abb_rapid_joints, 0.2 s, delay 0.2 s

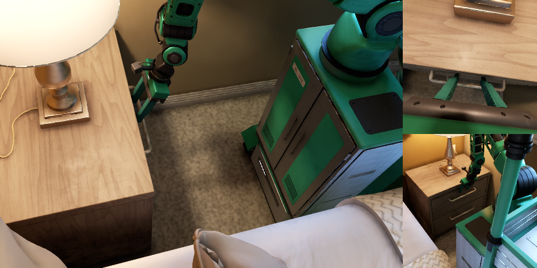R joints 13 62 -10 117 -17 -22 -18, 817 -211 492, 41 0 -91, 0 -100 0, 66. Camera 942 508 1526, -25 -48 -84, -95 28 12
MoveAbsJ [12.6,61.7,-10.1,116.6,-16.5,-21.5,-18.4], vmax, fine, tool0;
g_MoveTo 65.8;

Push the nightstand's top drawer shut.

MoveAbsJ [13.4,56.1,-12.2,125.4,-19.9,-25.0,-22.7], vmax, fine, tool0;
g_MoveTo 113.3;
